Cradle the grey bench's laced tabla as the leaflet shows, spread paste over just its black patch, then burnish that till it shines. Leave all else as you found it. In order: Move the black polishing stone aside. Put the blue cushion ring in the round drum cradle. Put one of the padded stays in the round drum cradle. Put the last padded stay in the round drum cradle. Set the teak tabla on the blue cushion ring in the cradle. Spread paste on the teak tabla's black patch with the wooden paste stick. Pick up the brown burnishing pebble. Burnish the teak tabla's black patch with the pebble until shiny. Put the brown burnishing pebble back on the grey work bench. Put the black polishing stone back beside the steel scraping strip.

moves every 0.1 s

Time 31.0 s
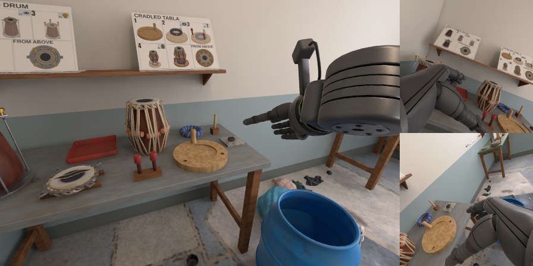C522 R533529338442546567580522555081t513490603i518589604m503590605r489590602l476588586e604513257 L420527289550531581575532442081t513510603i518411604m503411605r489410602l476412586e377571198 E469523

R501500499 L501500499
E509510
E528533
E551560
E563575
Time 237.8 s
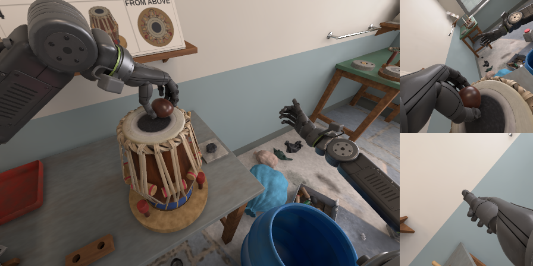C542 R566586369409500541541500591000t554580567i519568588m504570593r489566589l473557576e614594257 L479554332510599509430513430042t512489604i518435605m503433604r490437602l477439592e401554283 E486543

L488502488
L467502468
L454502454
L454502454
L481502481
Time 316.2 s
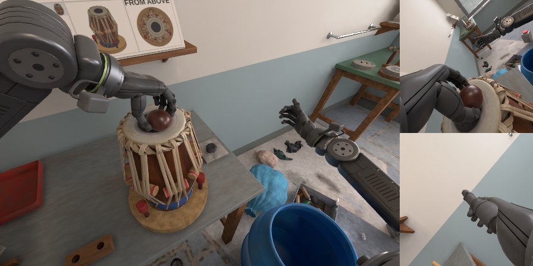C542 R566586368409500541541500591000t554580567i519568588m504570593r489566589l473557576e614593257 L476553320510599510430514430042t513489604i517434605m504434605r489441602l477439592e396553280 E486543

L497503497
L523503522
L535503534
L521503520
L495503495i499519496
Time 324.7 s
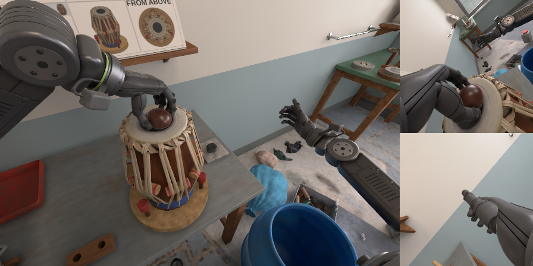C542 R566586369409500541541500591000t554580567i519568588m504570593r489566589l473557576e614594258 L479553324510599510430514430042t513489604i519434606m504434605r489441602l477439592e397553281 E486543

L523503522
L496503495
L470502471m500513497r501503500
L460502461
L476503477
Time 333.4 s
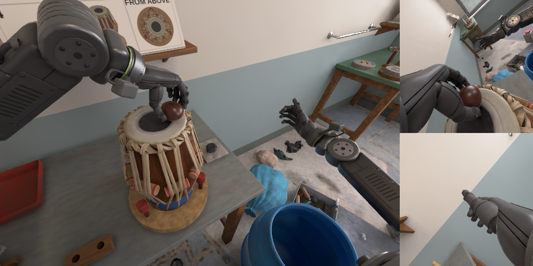C542 R566586368409500541541500591000t554580567i519568588m504570593r489566589l473557576e613593257 L483553328510599510430514430042t513487604i518433606m504432605r490438602l477437592e401550283 E486543

L452502453
L464502465
L493501493
L523502522
L541502540
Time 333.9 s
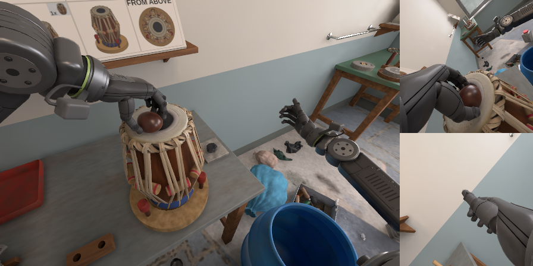C542 R567586369409500541541500591000t554580567i519568588m504570593r489566589l473557576e615593258 L475553320511599511430515430042t513487604i518433606m504432605r490438602l477437592e394552278 E486543

L536503534
L515504513
L488503487
L467502468
L464502465
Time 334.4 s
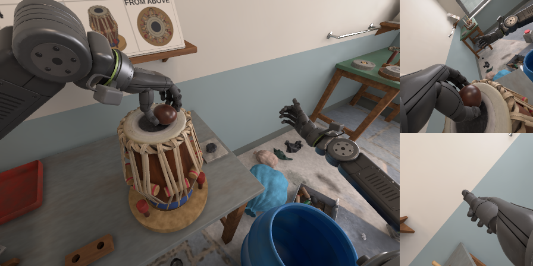C542 R566586368409500541541500591000t554580567i519568588m504570593r489566589l473557576e614593257 L479553323510599511430515430042t513486604i518432606m503431605r490438602l477437592e397551280 E486543

L475501476
L498502498
L523502522
L534502533
L533503531
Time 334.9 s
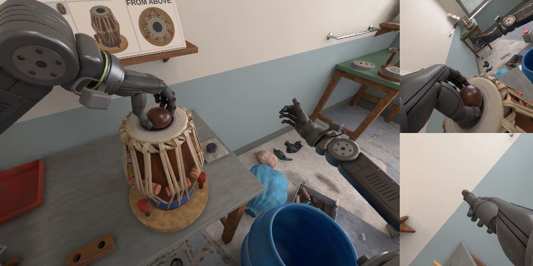C542 R566586369409500541541500591000t554580567i519568588m504570593r489566589l473557576e614593258 L478553323510599510430515430042t513487604i518433606m504432605r490438602l477437592e398552282 E486543

L513504511
L485503485
L465502466
L457502458
L473502473
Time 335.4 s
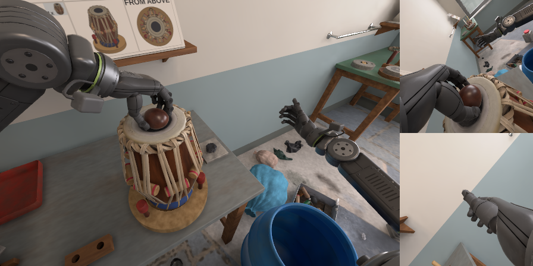C542 R566586368409500541541500591000t554580567i519568588m504570593r489566589l473557576e614593257 L474553320511599511430515430042t513486604i518432606m503431605r490438602l477437592e393553277 E486543

L503502503
L522502521
L522502521
hold
hold
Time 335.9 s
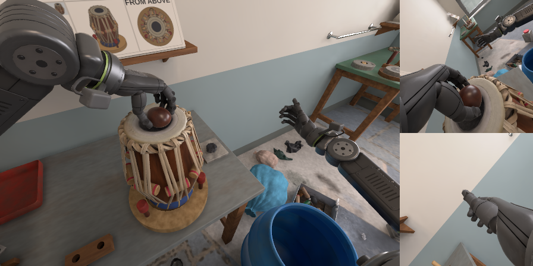C542 R566586369409500541541500591000t554580567i519568588m504570593r489566589l473557576e614593257 L478553323510599510430514430042t513487604i518433606m504432605r490438602l477437592e397552280 E486543

hold
hold
L491502490
L475503474499501500500
L476503475
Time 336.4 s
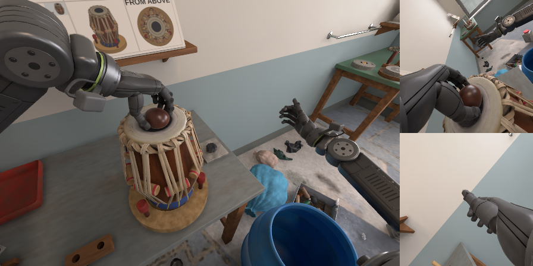C542 R566586368409500541541500591000t554580567i519568588m504570593r489566589l473557576e614593257 L475553320510599510430515430042t513486604i518432606m503432605r490438602l477437592e394553277 E486543

L495502495
L521502521
L541502540
L538503535
L518504515
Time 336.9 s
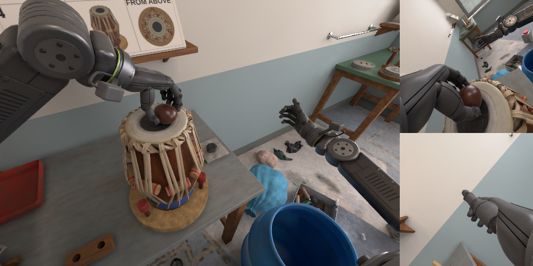C542 R566586369409500541541500591000t554580567i519568588m504570593r489566589l473557576e614593257 L482553327510599509430513430042t513487604i518433606m504432605r490438602l477437592e401552284 E486543

L490503489
L467503468
L463502464
L472502473
L495501495
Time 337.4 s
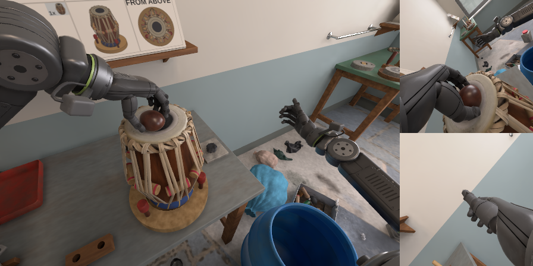C542 R566586369409500541541500591000t554580567i519568588m504570593r489566589l473557576e614593257 L474553319511599510430515430042t513487604i518433606m503432605r490438602l477437592e393554277 E486543

L520502520
L535503533
L538504536
L520504518
L491504490
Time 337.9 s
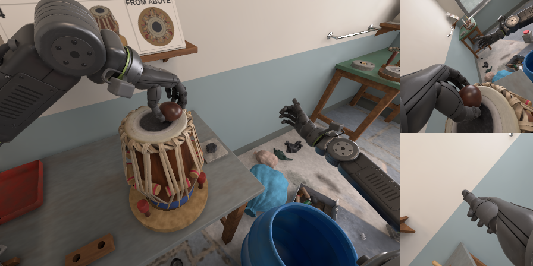C542 R566586369409500541541500591000t554580567i519568588m504570593r489566589l473557576e614593257 L484553329510599509430513430042t513487604i518433606m503432605r490438602l477437592e403552285 E486543

L466503466
L451502453
hold
L497501497
L528502527
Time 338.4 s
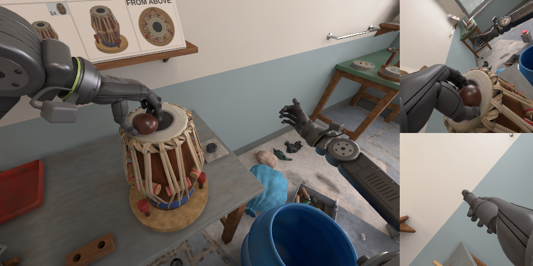C542 R567585369409500541541499591000t554580567i519568588m504570593r489566589l473557576e615593258 L472553318511599511430515430042t513487604i518433606m503432605r490438602l477437592e392554276 E486543

L546503544
L538504535
L515504512
L487504486t500467490m500511498r501505499
L466503467
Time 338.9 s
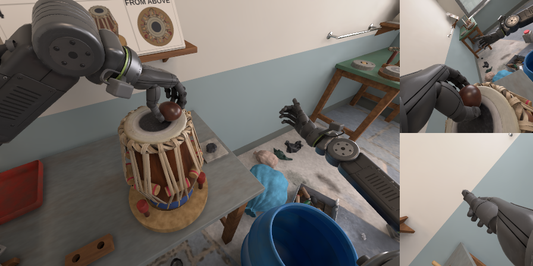C542 R566586368409500541541500591000t554580567i519568588m504570593r489566589l473557576e614593257 L482553327510599510430514430042t513487604i518433606m503432605r490438602l477437592e401552284 E486543

L463502464
L473502473
L495502495
L520502519
L535503534
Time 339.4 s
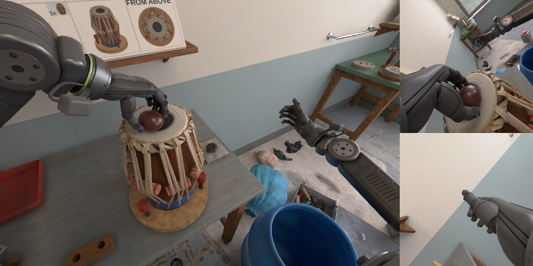C542 R566586369409500541541500591000t554580567i519568588m504570593r489566589l473557576e614593258 L475553321511599510430515430042t513487604i518433606m503432605r490438602l477437592e395554279 E486543

L538504537
L520504519
L491504490
L466503466
L452502453
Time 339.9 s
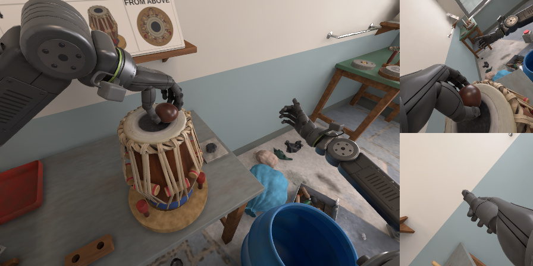C542 R566586368409500541541500591000t554580567i519568588m504570593r489566589l473557576e613593257 L479553325510599510430514430042t513486604i518432606m503431605r490437602l477437592e398553281 E486543

hold
L495502495
L525502524
L543503542
L538504536
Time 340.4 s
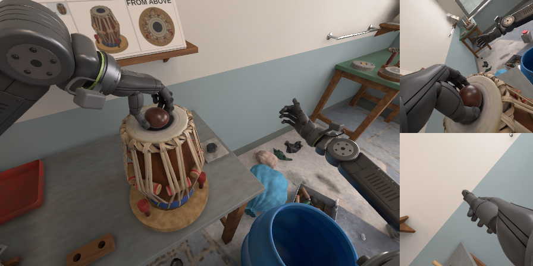C542 R566586369409500541541500591000t554580567i519568588m504570593r489566589l473557576e614593258 L478553324510599509430514430042t513487604i518433606m503432605r490438602l477437592e398553282 E486543

L518504516
L492504490
L470503470
L462503463
L468502469
